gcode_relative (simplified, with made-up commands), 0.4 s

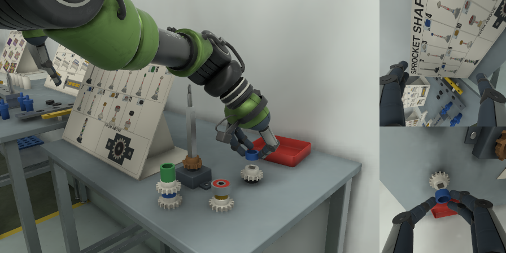R 419 -284 76, 49 3 -87, 16 98 12, 21, tips 0 -20 145, 12 21 147, -12 16 145. L 403 220 263, 69 0 -72, -72 0 -69, 126, tips 0 75 145, 12 -74 147, -12 -74 147. Base. Camera -205 -493 350, 82 48 -32, 49 -87 -4

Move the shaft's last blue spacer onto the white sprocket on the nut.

T1 G91 G1 X0.5 Y0.7 Z-4.7 A1.1 B-0.3 C0.0 S19.3
T1 M100 (thumb) 0.0 -1.9 0.7
T1 M100 (index) 0.0 1.0 0.1
T1 M100 (middle) 0.0 1.6 0.8
